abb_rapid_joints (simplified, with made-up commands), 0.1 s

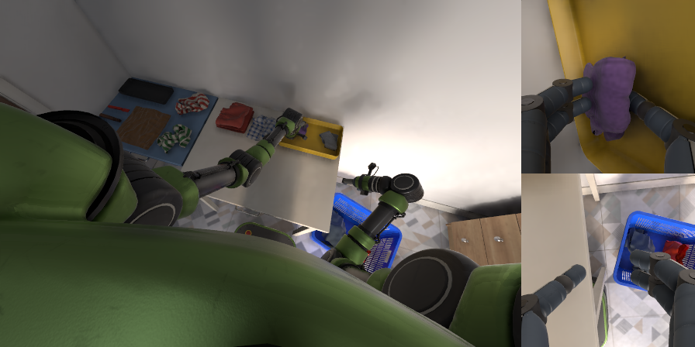R joints 25 -3 115 46 -110 74, 464 -298 872, 31 0 -95, 2 -100 0, 45, tips 0 -32 146, 12 30 147, -12 31 147. L joints -18 33 52 1 -74 -7, 742 -2 805, 70 -31 -64, -59 26 -77, 32, tips 0 25 145, 12 -24 146, -12 -24 146. Torso joints 629. Base. Camera 89 17 1610, 37 12 -92, 31 -95 0
T_ROB_R: MoveAbsJ [25.1,-3.5,115.2,46.0,-109.6,74.3], v10, fine, tool0;
T_ROB_R: g_MoveTo 45.1;
T_ROB_R: Set_thumb [0.0,-31.8,145.5];
T_ROB_R: Set_index [11.5,30.2,146.6];
T_ROB_R: Set_middle [-11.5,30.6,146.7];
T_ROB_L: MoveAbsJ [-17.6,32.7,51.7,0.9,-74.2,-6.5], v10, fine, tool0;
T_ROB_L: g_MoveTo 31.6;
T_ROB_L: Set_thumb [0.0,24.6,144.9];
T_ROB_L: Set_index [11.5,-24.0,146.4];
T_ROB_L: Set_middle [-11.5,-24.3,146.3];
Set_torso [628.9];
Set_base [0.0,0.0,0.0];

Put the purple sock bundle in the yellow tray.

T_ROB_R: g_MoveTo 45.3;
T_ROB_R: Set_thumb [0.0,-32.3,145.2];
T_ROB_R: Set_index [11.5,30.3,146.6];
T_ROB_R: Set_middle [-11.5,31.0,146.6];
T_ROB_L: MoveAbsJ [-17.4,28.9,58.6,0.9,-77.4,-6.7], v300, fine, tool0;
T_ROB_L: g_MoveTo 36.1;
T_ROB_L: Set_thumb [0.0,29.3,146.8];
T_ROB_L: Set_index [11.5,-23.6,146.4];
T_ROB_L: Set_middle [-11.5,-23.5,146.2];
Set_base [0.0,0.1,0.0];
